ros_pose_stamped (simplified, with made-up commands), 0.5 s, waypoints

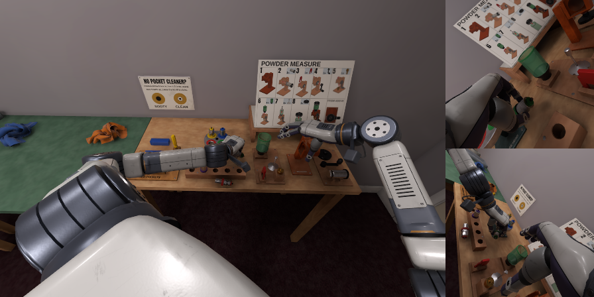R 578 149 1055, -1 34 -94, -1 94 34, 96, tips 15 -12 123, 21 106 124, 4 106 125, -13 107 122, -28 104 102. L 538 349 905, 32 13 -94, -93 -15 -34, 10, tips 16 -29 124, 16 -64 125, 7 -44 64, -10 -41 57, -22 -41 52. Base. Head 42 47. Camera 110 54 1485, 51 46 -73, 67 -74 0
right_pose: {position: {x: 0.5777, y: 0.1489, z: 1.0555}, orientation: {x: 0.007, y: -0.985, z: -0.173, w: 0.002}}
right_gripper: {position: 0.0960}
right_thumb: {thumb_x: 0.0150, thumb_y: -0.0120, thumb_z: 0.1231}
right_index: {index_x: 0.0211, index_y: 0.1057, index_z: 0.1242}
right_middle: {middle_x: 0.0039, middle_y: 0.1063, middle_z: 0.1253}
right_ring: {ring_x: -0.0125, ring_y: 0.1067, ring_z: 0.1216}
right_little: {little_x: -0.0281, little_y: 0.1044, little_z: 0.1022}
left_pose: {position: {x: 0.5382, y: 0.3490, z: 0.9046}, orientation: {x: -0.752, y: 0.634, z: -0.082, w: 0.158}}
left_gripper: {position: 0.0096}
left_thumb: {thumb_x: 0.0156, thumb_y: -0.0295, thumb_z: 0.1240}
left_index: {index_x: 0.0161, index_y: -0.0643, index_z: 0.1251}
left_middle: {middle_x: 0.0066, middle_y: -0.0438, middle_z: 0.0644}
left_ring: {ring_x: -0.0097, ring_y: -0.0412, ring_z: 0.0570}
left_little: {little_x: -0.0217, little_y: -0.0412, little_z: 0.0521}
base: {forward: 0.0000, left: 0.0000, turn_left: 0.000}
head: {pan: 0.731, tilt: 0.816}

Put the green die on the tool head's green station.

right_pose: {position: {x: 0.5772, y: 0.1485, z: 1.0557}, orientation: {x: 0.007, y: -0.985, z: -0.173, w: 0.001}}
left_pose: {position: {x: 0.5335, y: 0.3689, z: 0.9575}, orientation: {x: -0.898, y: 0.242, z: -0.335, w: 0.152}}
left_gripper: {position: 0.0000}
left_thumb: {thumb_x: 0.0174, thumb_y: -0.0476, thumb_z: 0.1183}
left_index: {index_x: 0.0183, index_y: -0.0468, index_z: 0.1194}
left_middle: {middle_x: 0.0066, middle_y: -0.0446, middle_z: 0.0631}
left_ring: {ring_x: -0.0105, ring_y: -0.0419, ring_z: 0.0565}
left_little: {little_x: -0.0215, little_y: -0.0419, little_z: 0.0507}
base: {forward: -0.0002, left: 0.0001, turn_left: 0.000}
head: {pan: 0.729, tilt: 0.816}
